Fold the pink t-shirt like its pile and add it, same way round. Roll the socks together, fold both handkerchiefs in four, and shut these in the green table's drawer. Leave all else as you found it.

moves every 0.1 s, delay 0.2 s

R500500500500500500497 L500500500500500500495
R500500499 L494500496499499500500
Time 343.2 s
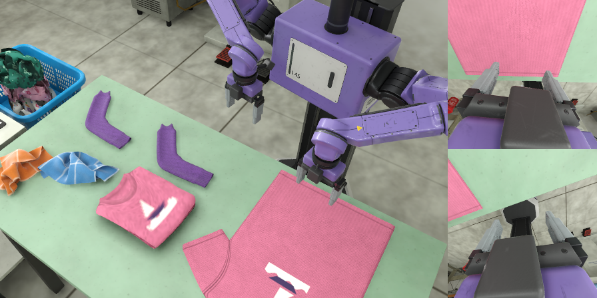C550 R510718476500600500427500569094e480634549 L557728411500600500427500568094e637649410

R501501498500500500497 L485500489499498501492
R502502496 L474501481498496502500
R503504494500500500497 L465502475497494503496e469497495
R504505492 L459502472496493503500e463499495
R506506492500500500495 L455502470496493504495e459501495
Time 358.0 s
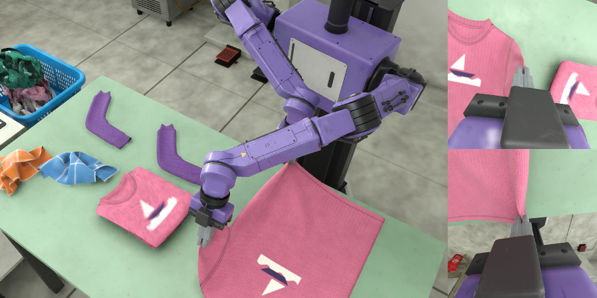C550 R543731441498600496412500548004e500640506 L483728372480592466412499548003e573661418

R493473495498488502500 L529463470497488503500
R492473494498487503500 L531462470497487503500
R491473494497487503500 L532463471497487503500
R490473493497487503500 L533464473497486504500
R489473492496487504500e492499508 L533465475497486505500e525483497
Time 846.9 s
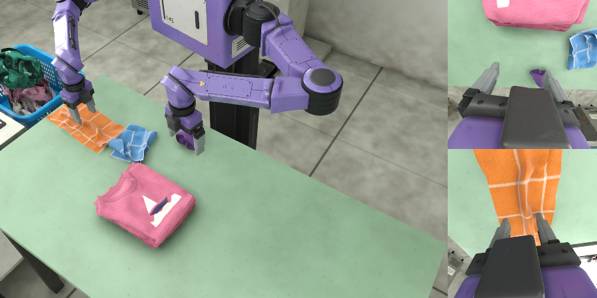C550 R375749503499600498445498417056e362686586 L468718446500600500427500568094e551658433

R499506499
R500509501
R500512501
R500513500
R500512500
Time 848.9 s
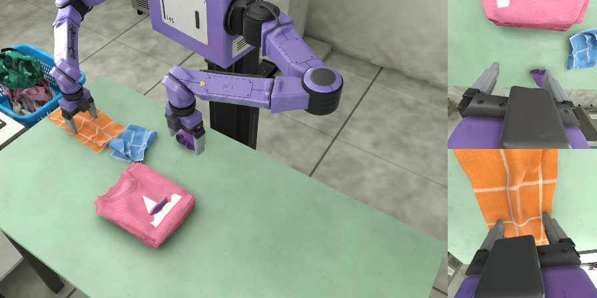C550 R374755500499600499445499416081e363689583 L468718446500600500427500568094e551658433

R498502497
hold
hold
R499502499
hold
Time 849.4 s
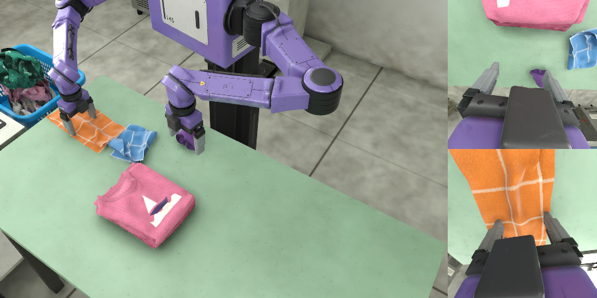C550 R373755499500600499445499416087e363689582 L468718446500600500427500568094e551658433

hold
R499498500
R500494500500499500500
R500489499
R500486500501499500500
R500485500501499500500
R500485500
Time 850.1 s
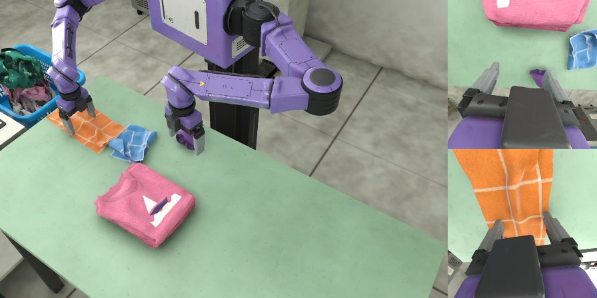C550 R373752499500600499446499416086e363687582 L468718446500600500427500568094e551658433

R500487500500498500500
R500491500500498500500e500499500
R500495500500497500500
R500498500501496500497
R500500501500495500500
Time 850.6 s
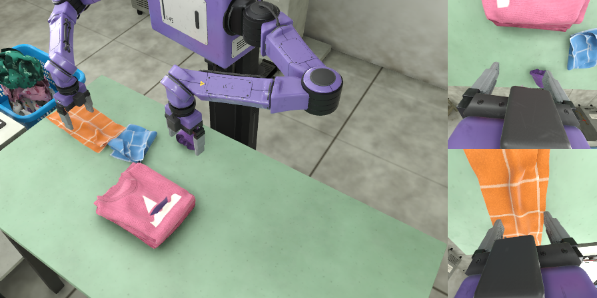C550 R373747499500600500448500414086e362686582 L468718446500600500427500568094e551658433

R500500501500493500497
R500500501500491500500
R501500501500489500500 L500499500
R501500501500488500500
R501501502500486500497e501503502
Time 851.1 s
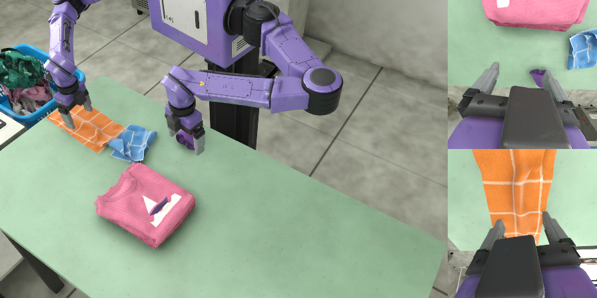C550 R373746499500600500459500409082e362685582 L468718446500600500427500568094e551658433

R501500502500484500500
R501501502500483500500
R501500502500482500500
R501501502500481500497
R501500502500479500500e501502502
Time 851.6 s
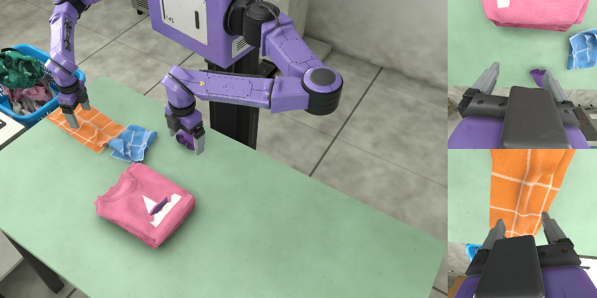C550 R373747500500600500482500402079e362686583 L468718446500600500427500568094e551658433

R501500502500479500500
R502500503500478500500
R501501503500478500496
R501501503500477500500e502503503
R501501502500477500500
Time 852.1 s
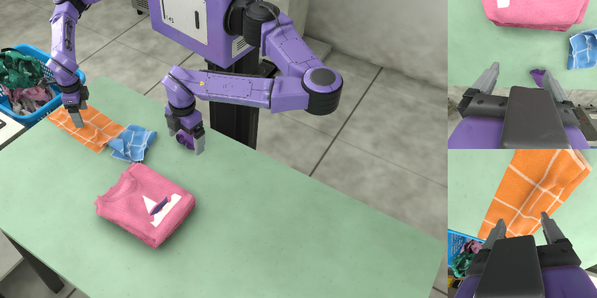C550 R374747501500600500516500401072e362686584 L468718446500600500427500568094e551658433

R502501503500478500500
R501500503500478500497
R501500503500479500500
R501500502500479500500e501502502
R501501502500480500500
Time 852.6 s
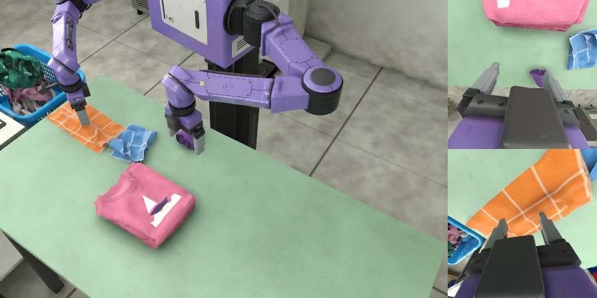C550 R375747502500600500549500413069e363686585 L468718446500600500427500568094e551658433

R501501502500481500497
R501501502500483500500 L500500500
R502501502500484500500
R501501502500486500500
R501500502500488500500e501502502
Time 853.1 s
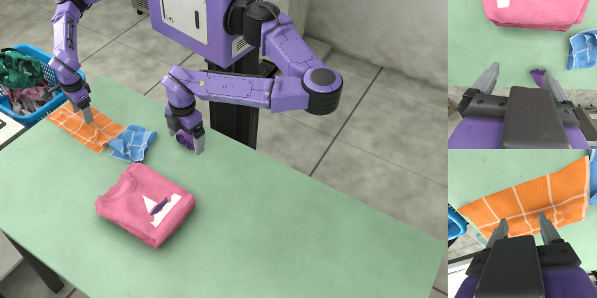C550 R375748503500600500572500431066e363687586 L468718446500600500427500568094e551658433

R501500501500492500500
hold
hold
hold
R501504500
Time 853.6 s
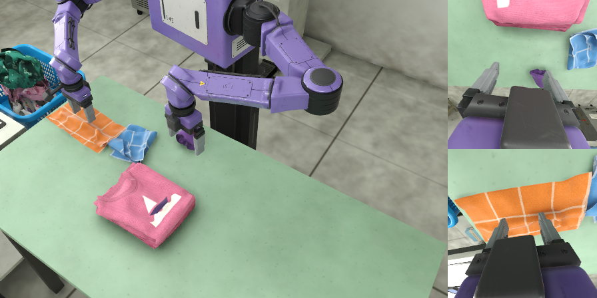C550 R375748504500600500580500440066e363687587 L468718446500600500427500568094e551658433

R502508501500499500500
R503513502
R503514501500499500500
R502513501
R501510500
R500508500
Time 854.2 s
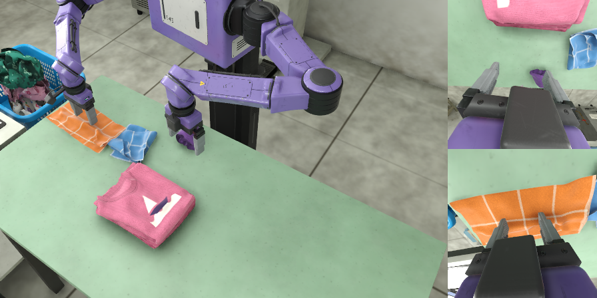C550 R376752504500600500580500441066e364689586 L468718446500600500427500568094e551658433

R500506500500500500497
R500505501500500500496e503505501
R500504501
R500504501500500500503
hold
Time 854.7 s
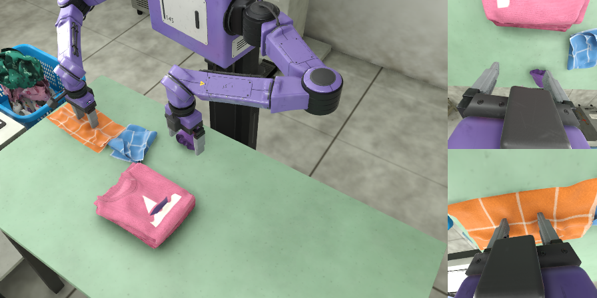C550 R377755504500600500580500441062e365690587 L468718446500600500427500568094e551658433

hold
hold
hold
R500504501500499500493
hold
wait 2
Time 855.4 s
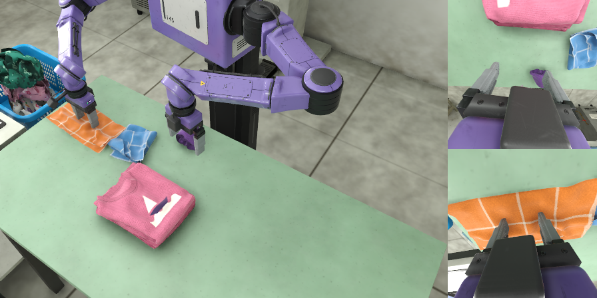C550 R377755504500600499581500441058e365690587 L468718446500600500427500568094e551658433

R500504501501500500494
hold
hold
hold
R500504501500500500493
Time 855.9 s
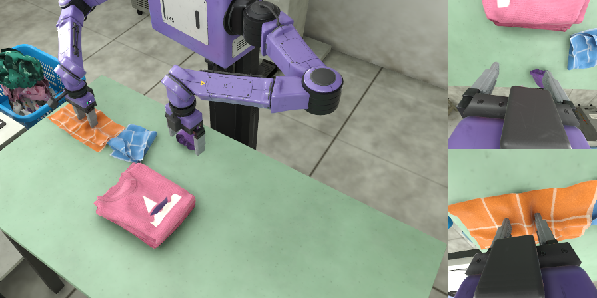C550 R377755504500600500581500441052e365690587 L468718446500600500427500568094e551658433

hold
hold
hold
R500504501501500500493
hold
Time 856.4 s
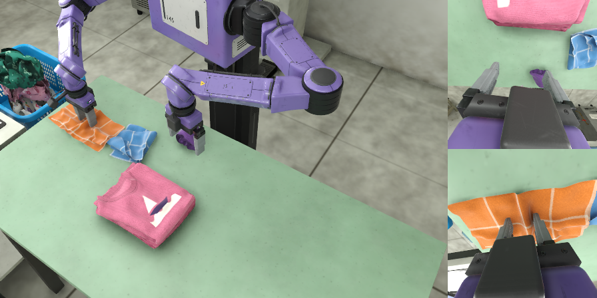C550 R377755504500600499581500441045e365690587 L468718446500600500427500568094e551658433

hold
hold
R500504501500500500494
hold
hold
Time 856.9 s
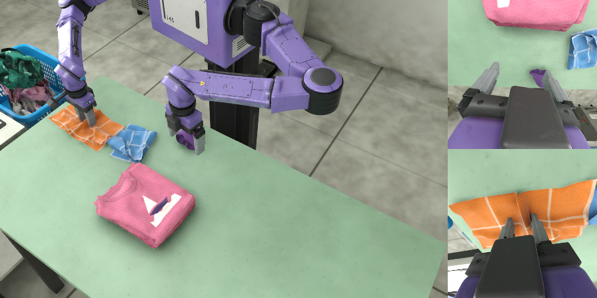C550 R377755504500600500581500441033e365690587 L468718446500600500427500568094e551658433

hold
R499504501501500500493
hold
hold
R499504500500500500500
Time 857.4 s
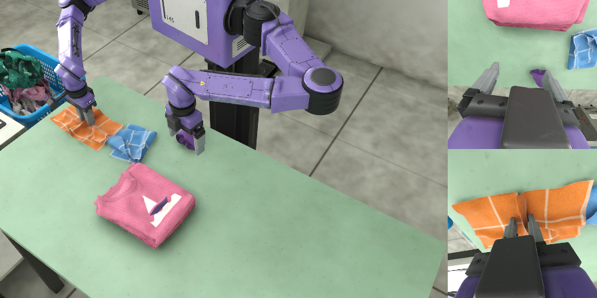C550 R377755504500600500581500441026e365690586 L468718446500600500427500568094e551658433

R499504500500500500493
hold
R500504501
hold
R500504501500500500493
hold
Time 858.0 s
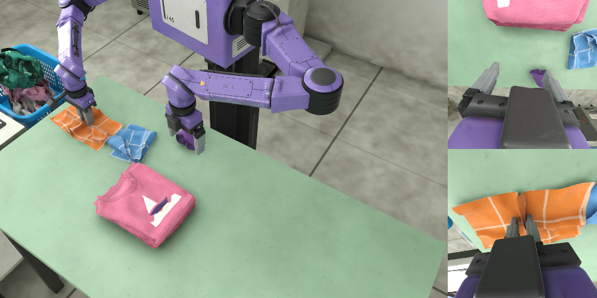C550 R377755504500600500581500441019e365690587 L468718446500600500427500568094e551658433

hold
hold
R499504501501500500495
hold
hold
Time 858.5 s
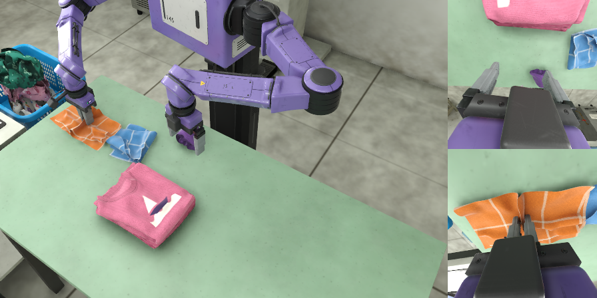C550 R377755504500600500581500441006e365690587 L468718446500600500427500568094e551658433

R499504501500500500500
R499504501500500500495
hold
hold
hold
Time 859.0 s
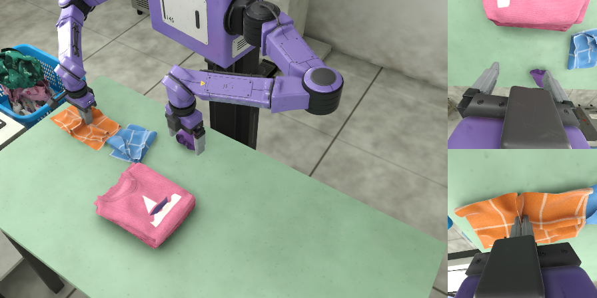C550 R377755504500600500581500441006e365690586 L468718446500600500427500568094e551658433

hold
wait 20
R500499501
R500493500
R501486499
R502481498
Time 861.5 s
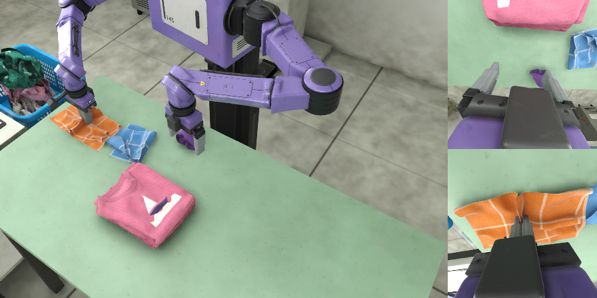C550 R377754504500600500581500441006e364690587 L468718446500600500427500568094e551658433

R503477498
R503476498e497494497
R504476497
R506478496
R508477494
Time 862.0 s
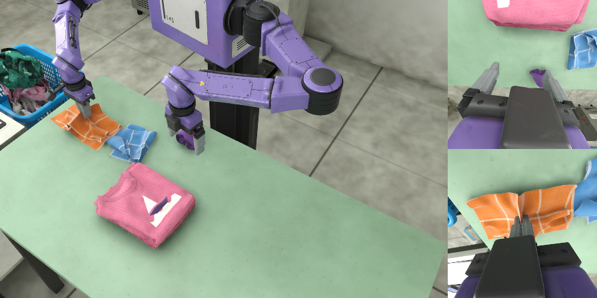C550 R378744503500600500581500441006e363687586 L468718446500600500427500568094e551658433

R510477493
R512477491
R514477490e498496485
R515479490
R516481490
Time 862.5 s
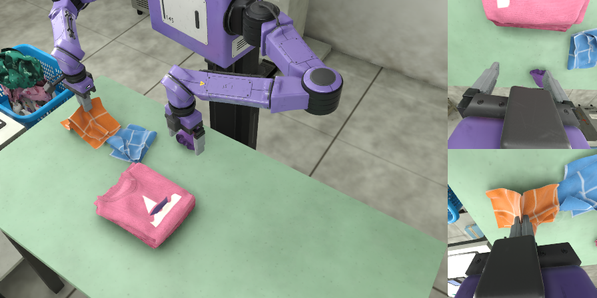C550 R382734500500600500581500441006e361683581 L468718446500600500427500568094e551658433

R516483489
R517485489
R517486488
R518487488500499500500
R518488488e502498481
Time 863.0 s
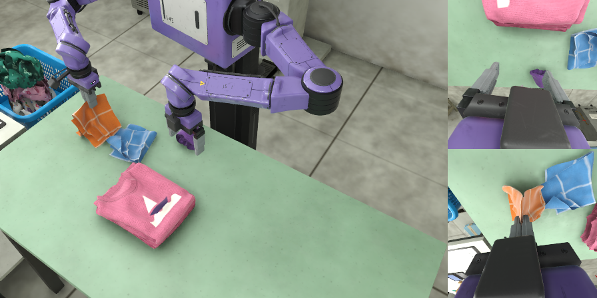C550 R390726495499600500581500441006e360680573 L468718446500600500427500568094e551658433

R517490489
R515492490
R512494492500499500500
R508496495
hold
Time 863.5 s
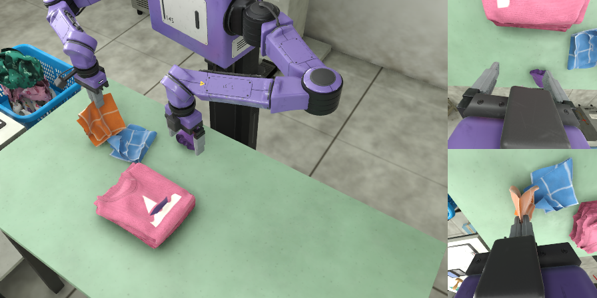C550 R397722490500600500581500442006e361679565 L468718446500600500427500568094e551658433

hold
hold
hold
hold
hold
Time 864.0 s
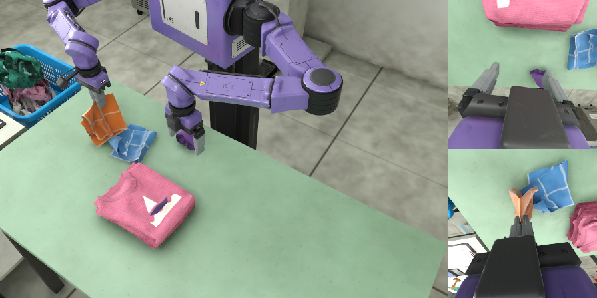C550 R398721489500600500582500442006e361679564 L468718446500600500427500568094e551658433

hold
hold
hold
hold
hold
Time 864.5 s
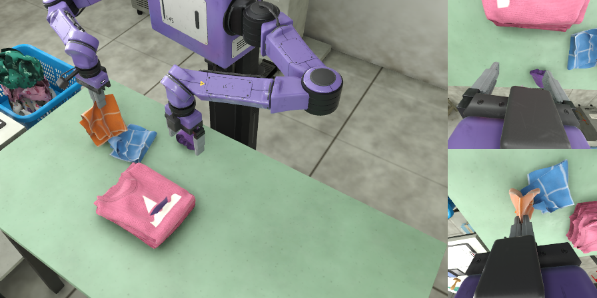C550 R398722489500600500582500442006e361679564 L468718446500600500427500568094e551658433

hold
hold
hold
hold
hold
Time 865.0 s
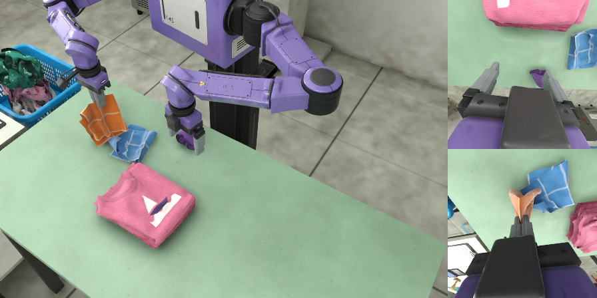C550 R398721489500600500582500442006e361679564 L468718446500600500427500568094e551658433

hold
hold
hold
hold
hold
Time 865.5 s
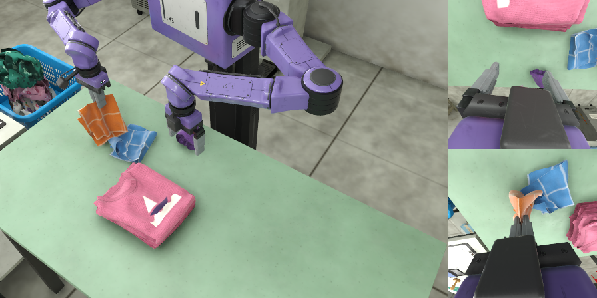C550 R398722489500600500582500442006e361679564 L468718446500600500427500568094e551658433

hold
hold
hold
hold
hold
